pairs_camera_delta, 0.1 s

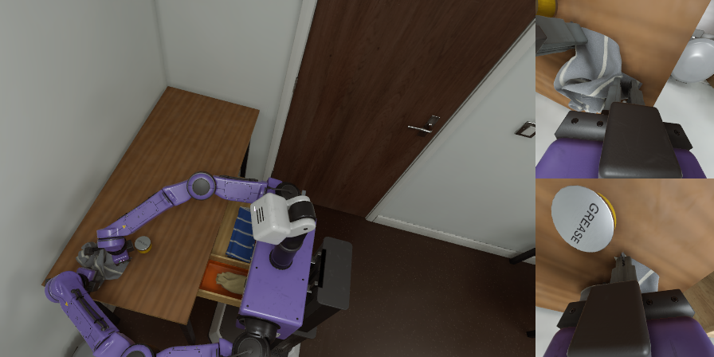R -541 306 1207, -14 55 82, 44 78 -45, 3. L -615 368 1144, -5 23 97, -25 94 -23, 17. Base. Camera 1365, 14 -56 -82

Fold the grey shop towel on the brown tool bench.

R: position x=+2 y=+4 z=+1 rotation rx=-0.1 ry=+0.2 rz=-0.1 grip=-2 | L: position x=-1 y=+0 z=+0 | base forward=+0 left=+0 turn_left=+0.0
